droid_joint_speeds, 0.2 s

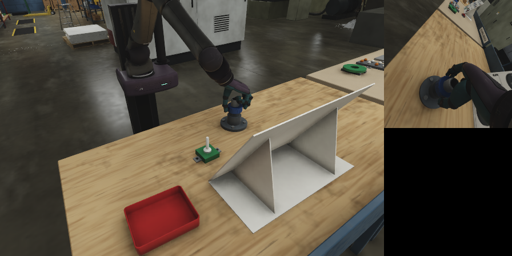R joints -15 38 2 87 45 50 -98, 543 252 942, 0 0 -100, 9 100 0, 64, tips 15 7 124, 24 86 126, 7 87 125, -10 40 65, -21 39 59. Torso joints 661. Base. Camera 1182 -215 1374, -76 33 -56, 42 91 -4

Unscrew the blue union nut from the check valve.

[-0.63, -0.38, -0.43, 0.65, 0.25, -1.36, 1.57, 0.33, 0.000, 0.000, 0.000, 0.000, 0.000, 0.000, 0.000, 0.000, 0.000, 0.000, -0.002, 0.005, 0.000, 0.000, 0.000, 0.000, 0.000, 0.000, 0.00]
